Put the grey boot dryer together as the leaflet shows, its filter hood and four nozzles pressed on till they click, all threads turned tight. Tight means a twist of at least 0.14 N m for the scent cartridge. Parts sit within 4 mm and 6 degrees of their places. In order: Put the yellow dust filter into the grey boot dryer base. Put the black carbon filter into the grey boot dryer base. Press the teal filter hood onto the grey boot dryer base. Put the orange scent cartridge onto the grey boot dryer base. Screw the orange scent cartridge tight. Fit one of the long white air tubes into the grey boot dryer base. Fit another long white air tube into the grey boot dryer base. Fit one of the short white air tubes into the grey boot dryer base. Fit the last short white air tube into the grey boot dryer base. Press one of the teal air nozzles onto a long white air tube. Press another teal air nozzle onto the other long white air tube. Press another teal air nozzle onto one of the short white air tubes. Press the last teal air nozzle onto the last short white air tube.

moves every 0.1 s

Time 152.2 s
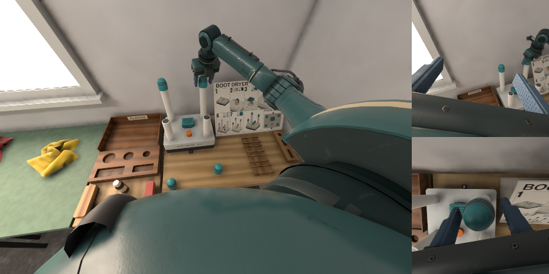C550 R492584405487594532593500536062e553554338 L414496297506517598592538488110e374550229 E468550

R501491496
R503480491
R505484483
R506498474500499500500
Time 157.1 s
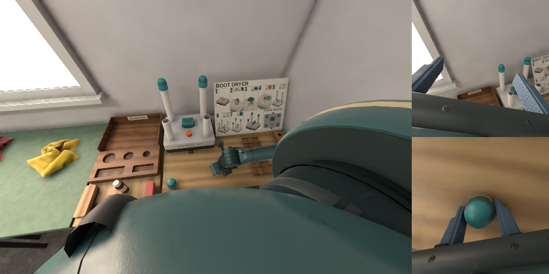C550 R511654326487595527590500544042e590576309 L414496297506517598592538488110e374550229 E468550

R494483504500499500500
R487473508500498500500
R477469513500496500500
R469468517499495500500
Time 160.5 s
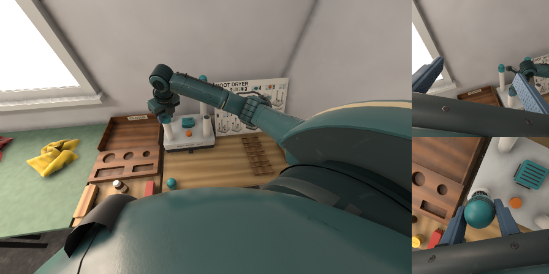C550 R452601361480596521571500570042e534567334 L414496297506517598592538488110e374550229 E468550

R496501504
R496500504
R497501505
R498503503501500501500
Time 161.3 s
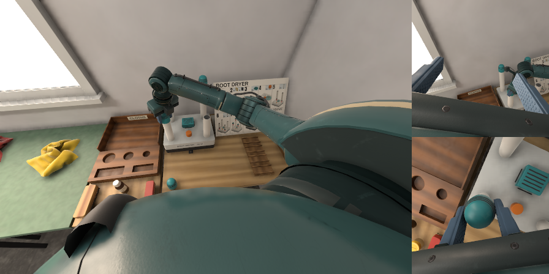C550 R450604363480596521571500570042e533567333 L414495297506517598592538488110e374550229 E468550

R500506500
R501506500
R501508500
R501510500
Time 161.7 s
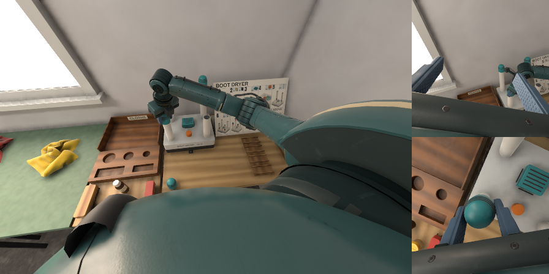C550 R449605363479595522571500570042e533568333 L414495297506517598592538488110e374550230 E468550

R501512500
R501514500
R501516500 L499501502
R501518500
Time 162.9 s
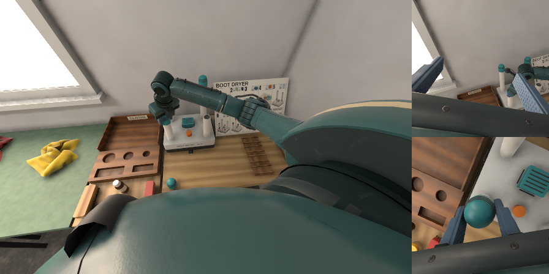C550 R449606363478595522571500570042e534568333 L414496297506517598592538488110e374550229 E468550

hold
R501502499500500500500
L500501501
R500500501500500500500
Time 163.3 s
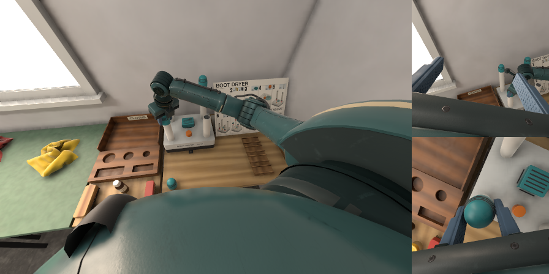C550 R449606363478595522571500570042e533568333 L414496297506517598592538488110e374550229 E468550

hold
hold
R500500500
R500500500500500500520
hold
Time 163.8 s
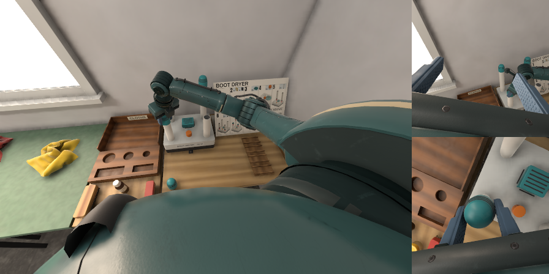C550 R449606363478595522571500570044e533568333 L414496297506517598592538488110e374550229 E468550

hold
hold
hold
R502493497499500499500
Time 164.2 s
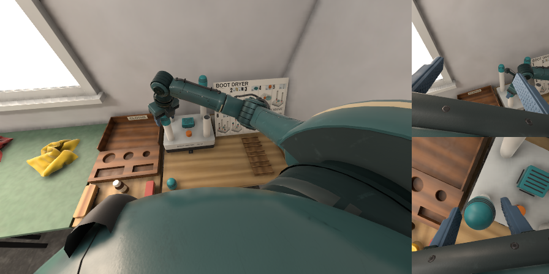C550 R449606363478595522571500570062e533568333 L414496297506517598592538488110e374550229 E468550

R506481493499500498500
R509480485500499499500
R511491473500497500500
R511507464499495500500
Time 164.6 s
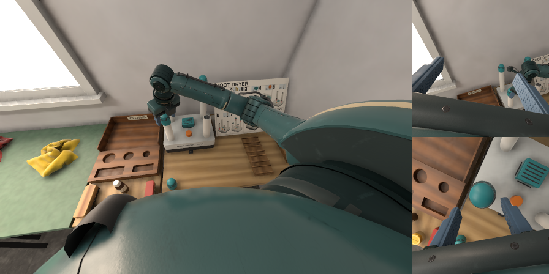C550 R453600356479595521570499572062e537567334 L414496297506517598592538488110e374550229 E468550

R510521459499494500500
R509529457500493500500
R508530457500493500500
R508531458500493500500
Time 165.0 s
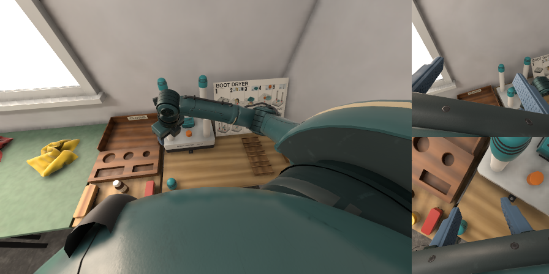C550 R457611338477595519562500578062e544575330 L414496297506517598592538488110e374550229 E468550

R508532458500493500500
R508533459499494500500
R507533460499494500500
R507533461500493500500
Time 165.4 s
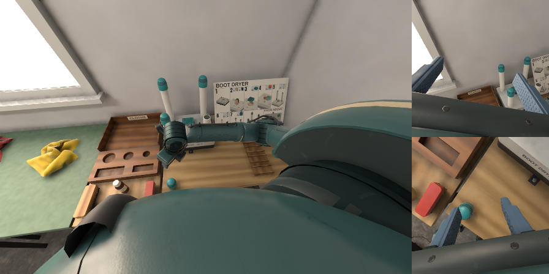C550 R460623322475595516555500584062e548582324 L414496297506517598592538488110e374550229 E468550

R506532463500493500500e506518484
R504529471500495500500
R502524480500496500500
R500516490
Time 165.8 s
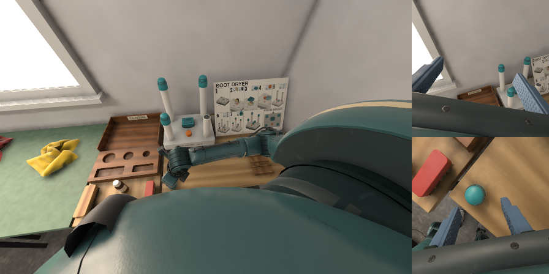C550 R463636307474595514547500588062e550588318 L414495297506517598592538488110e374550229 E468550

R500507496
hold
hold
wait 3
R499499501
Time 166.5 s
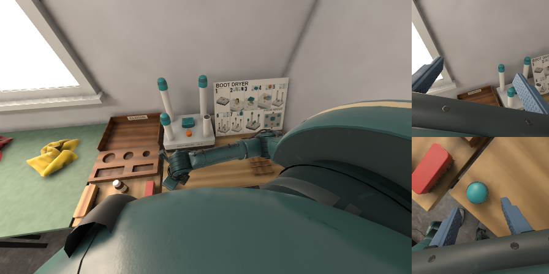C550 R463639305473595514546500589062e550589318 L414496297506517598592538488110e374550229 E468550

hold
hold
R500502500
R496510501
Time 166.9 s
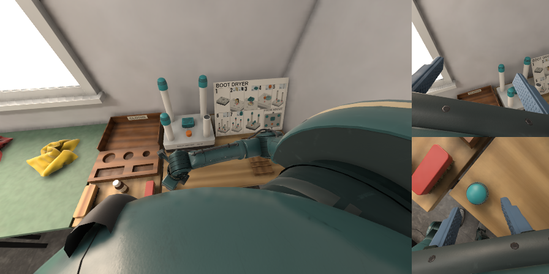C550 R462639306473595514546500589062e550589318 L414496297506517598592538488110e374550229 E468550

R491519502
R489525502
R490526503
R493522503
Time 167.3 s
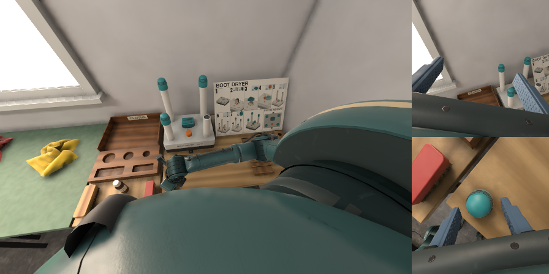C550 R458649307474595514546500589062e547591316 L414496297506517598592538488110e374550229 E468550

R495516502
R498509501
hold
hold
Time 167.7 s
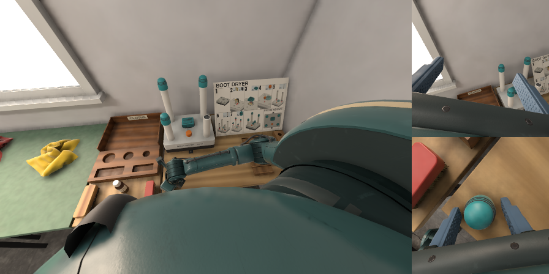C550 R457654307473595514546500589062e545592315 L414496297506517598592538488110e374550229 E468550

hold
hold
R500500500500499500471
hold
hold
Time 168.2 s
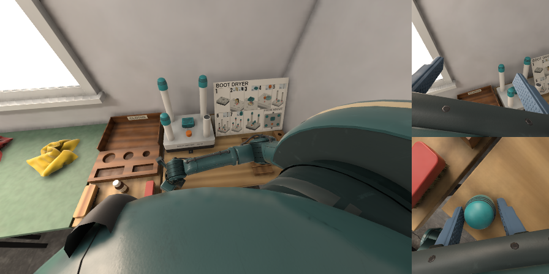C550 R457654307473595514545500589047e545592315 L414496297506517598592538488110e374550229 E468550

hold
hold
hold
R500498501500501500500
R502487503500503500500
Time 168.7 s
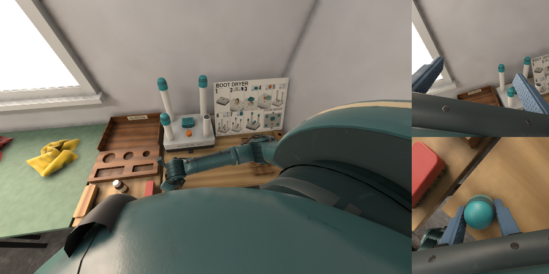C550 R457653307473595514546500589043e545592315 L414496297506517598592538488110e374550229 E468550

R505475507500506500500
R511469516500511499500
R517467525500515499500
R520466531500517500500e516490508
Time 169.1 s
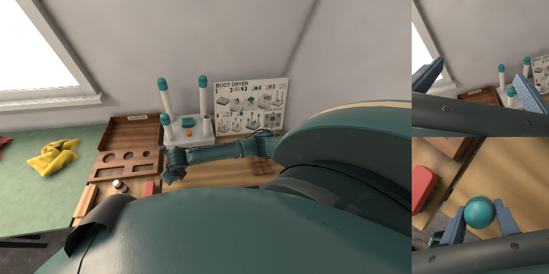C550 R462641314476596518559500581043e549588318 L414496297506517598592538488110e374550229 E468550

R522467533500518500500
R523468533500518500500
R523469534500518500500
R524470534500518499500
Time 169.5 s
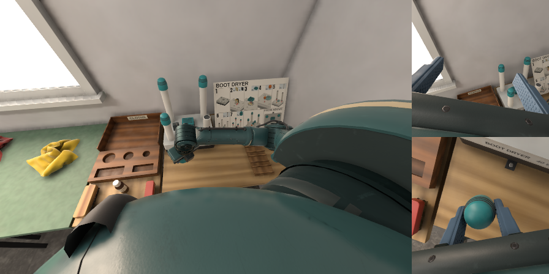C550 R472626329482595523579500561043e557583322 L414496297506517598592538488110e374550229 E468550

R524470534500518499500
R524470535500518500500
R524471535500518500500
R525472536500518499500
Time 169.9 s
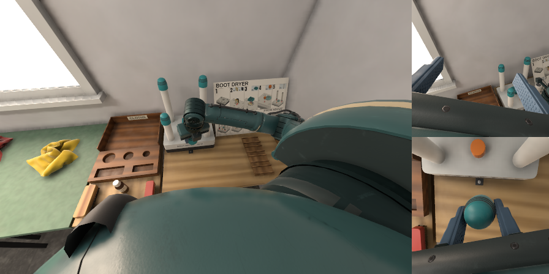C550 R482613344489596527593500537043e562576326 L414496297506517598592538488110e374550229 E468550

R525473536500518499500
R524476534500517500500
R523479531501516500500
R518486526501513500500
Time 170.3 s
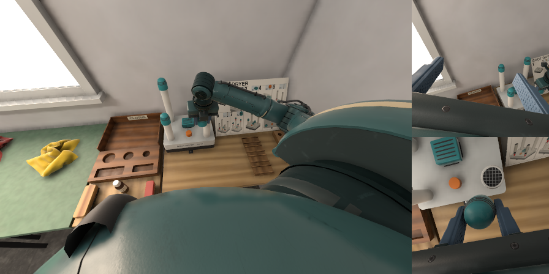C550 R493602360497596529599500511043e566570329 L414496297506517598592538488110e374550229 E468550

R513494519500509499500e502499500
R507498510
R502500503500501500500
hold
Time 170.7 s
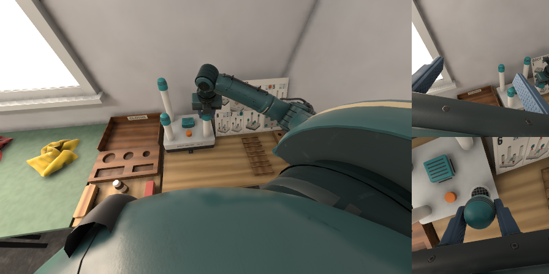C550 R497601365500596529600499503043e567569329 L414496297506517598592538488110e374550229 E468550

hold
hold
hold
R500500499
hold
R500500499
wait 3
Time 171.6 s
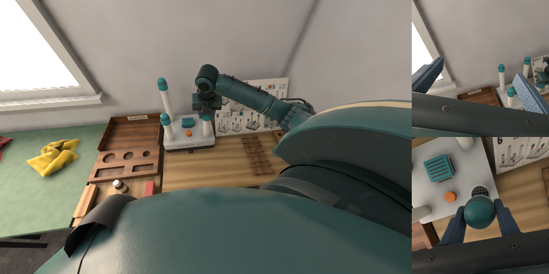C550 R497601364500596529600499503043e567569329 L414496297506517598592538488110e374550229 E468550

R500501501
R500501504
R500501506
R500500506501500500500
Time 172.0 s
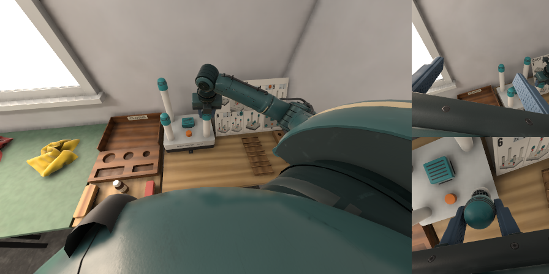C550 R497601366500596529600499503043e566569329 L414496297506517598592538488110e374550229 E468550

R500500505
R501501506
R501501506
R501501505
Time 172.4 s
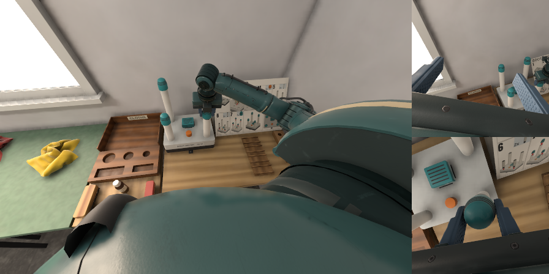C550 R497601369500595530600499503043e566569329 L414496297506517598592538488110e374550229 E468550

R500502505
R500504503
R500505501
R500506500
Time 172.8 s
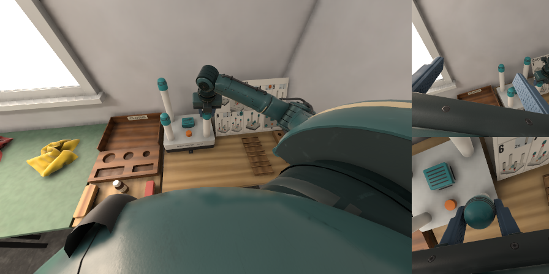C550 R497603370500595530600499503043e566569329 L414496297506517598592538488110e374550229 E468550

R500506500
R500506499
R500506499
R500507500
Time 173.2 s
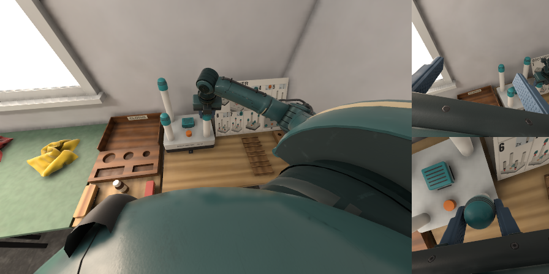C550 R497605370500595530600499503043e567570329 L414496297506517598592538488110e374550230 E468550

R500508500
R500510500
R500513500
R500514500
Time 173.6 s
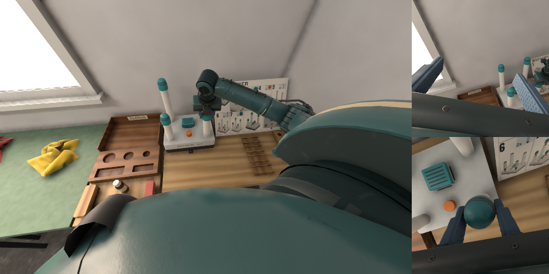C550 R497606370499595531600500503043e567570329 L414496297506517598592538488110e374550230 E468550

R501516500
R501518500
R500517500
R500519500
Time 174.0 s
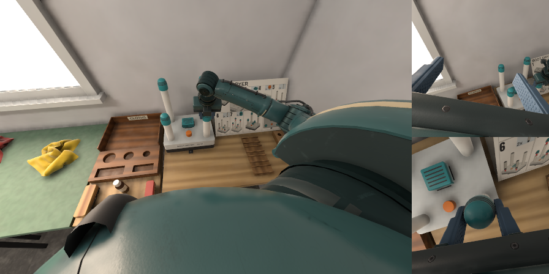C550 R497607371499595532600500503043e567570329 L414496297506517598592538488110e374551230 E468550

R500522500
R501524500
R500502502499500500500
R500502501498500499500
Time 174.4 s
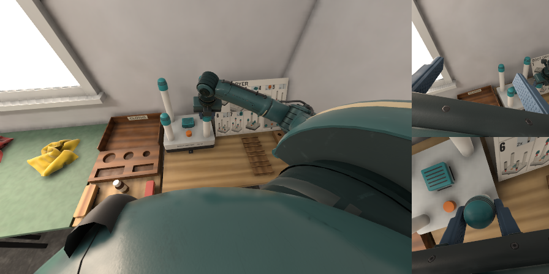C550 R497606370499595532600500503043e567570328 L414496297506517598592538488110e374550229 E468550

hold
hold
hold
hold
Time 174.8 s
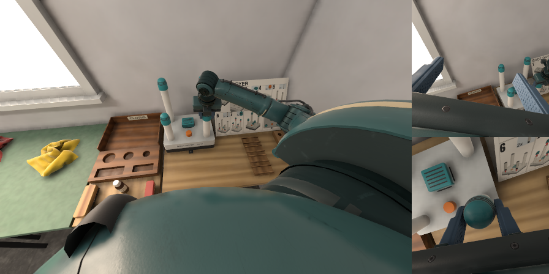C550 R497607370499595532600500502043e567570328 L414496297506517598592538488110e374550229 E468550

R501502499498500500519
hold
hold
hold
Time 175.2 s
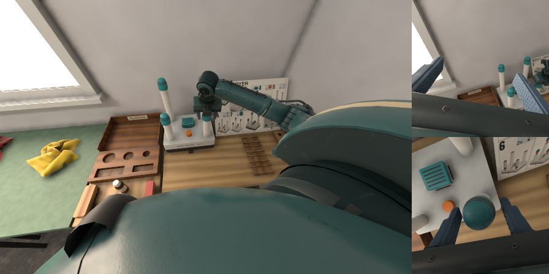C550 R497607370499595530600500502062e567570328 L414496297506517598592538488110e374550229 E468550

R499495498
R500483494
R503470491
R509461492501500500500
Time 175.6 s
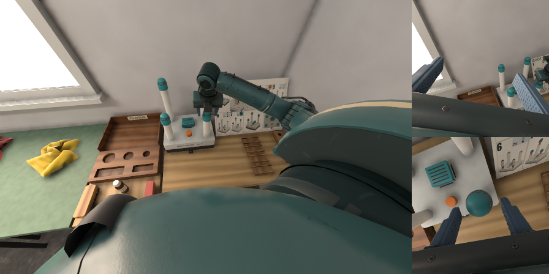C550 R498598367499595531600500503062e567568329 L414496297506517598592538488110e374550229 E468550

R516457495502500499500e517472507
R523456498503500499500e525462506
R527457500503500500500e527464501
R527460500503500500500e525469497
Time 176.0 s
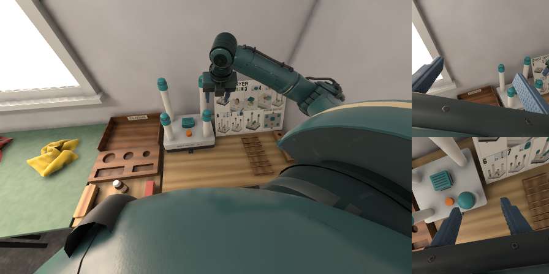C550 R508578366500594535600500503062e576554331 L414496297506517598592538488110e374550229 E468550

R523464501503500500500e520474496
R517471500502500500500e513478497
R510480499501500500500e509484498
R505491500
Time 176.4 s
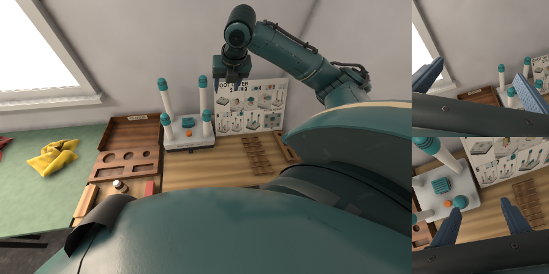C550 R515567366499593538600499503062e583544329 L414496297506517598592538488110e374550229 E468550

hold
hold
hold
hold
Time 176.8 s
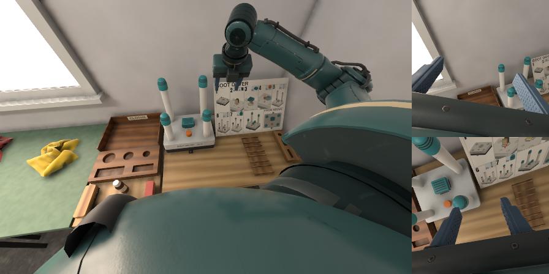C550 R515567366500593538600499503062e584544329 L414496297506517598592538488110e374550229 E468550

hold
hold
hold
hold
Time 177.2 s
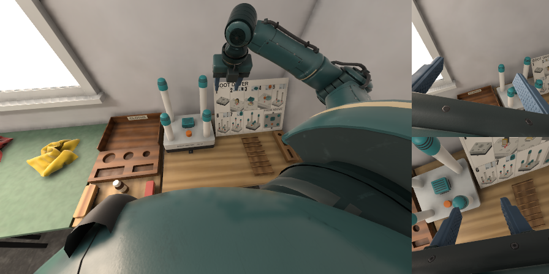C550 R515567366500593538600499503062e584544329 L414496297506517598592538488110e374550229 E468550

done
